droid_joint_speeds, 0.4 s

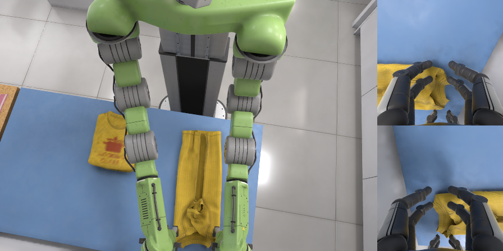R joints -19 45 19 27 41 -109 -130, 642 23 835, -1 11 -99, -100 -7 0, 30, tips 18 -23 147, 18 23 147, -18 23 146, -18 -23 146. L joints 3 21 43 35 48 -123 -136, 618 204 834, 0 -10 -99, 100 8 0, 30, tips 19 24 146, 18 -23 147, -18 -23 147, -18 23 147. Torso joints 686. Base. Camera 536 83 2000, -30 -5 -95, -15 99 -1

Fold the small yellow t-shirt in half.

[0.00, 0.04, -0.10, -0.02, -0.05, 0.10, -0.06, 0.75, 0.000, 0.000, 0.000, 0.000, 0.000, 0.000, 0.000, 0.000, 0.000, 0.000, 0.000, 0.000, 0.00, 0.01, -0.07, 0.00, -0.05, 0.09, -0.06, 0.75, 0.000, 0.000, 0.000, 0.000, 0.000, 0.000, 0.000, 0.000, 0.000, 0.000, 0.000, 0.000, 0.000, 0.000, 0.000, 0.000]
